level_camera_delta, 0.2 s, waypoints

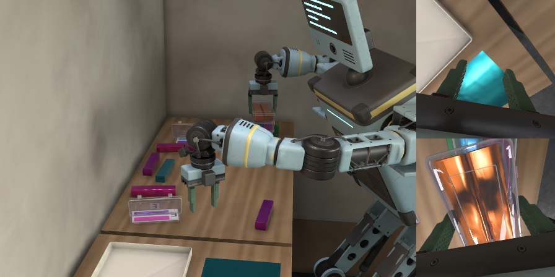R 222 820 2396, 1 100 -1, 100 0 3, 87. L -14 792 1510, 1 100 -1, 90 -1 44, 55. Base. Camera 950, 0 37 93, 100 0 0

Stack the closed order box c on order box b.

R513508560501512500497 L500499500500500500500
